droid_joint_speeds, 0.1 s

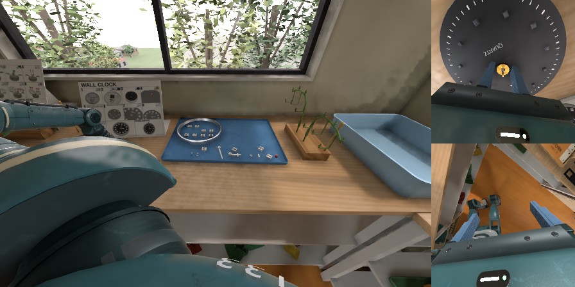R joints 153 58 -115 100 -53 114 -137, 349 -312 404, 0 0 -100, 0 -100 0, 110. L joints 64 125 -98 91 106 -62 142, 98 679 44, 0 0 -100, -2 100 0, 34. Torso joints 328. Base. Head 45 38. Camera 90 61 488, 56 56 -62, 71 -71 0

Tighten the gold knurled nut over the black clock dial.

[0.00, 0.00, 0.00, 0.00, 0.00, 0.00, 0.00, 0.00, -0.14, -0.03, 0.05, -0.01, 0.08, 0.05, 0.92, 0.69, 0.000, 0.000, 0.000, 0.00, 0.00, 0.00]
